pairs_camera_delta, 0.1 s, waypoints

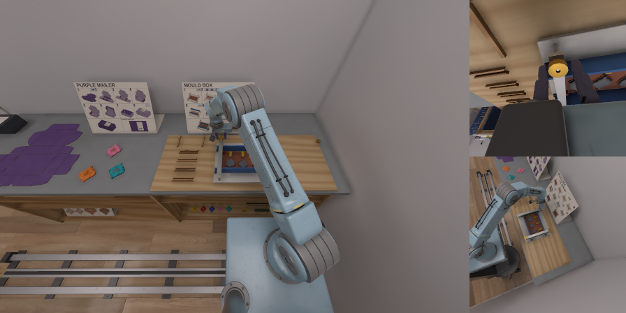R -92 -109 880, 0 59 81, 100 -2 2, 33. Base. Head 0 54. Camera 741, 0 -59 -81

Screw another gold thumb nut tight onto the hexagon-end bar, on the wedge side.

position x=+1 y=+4 z=-2 rotation rx=+0.0 ry=-9.5 rz=-13.1 | base forward=+0 left=+0 turn_left=+0.0 | head pan=-0.3 tilt=-0.1
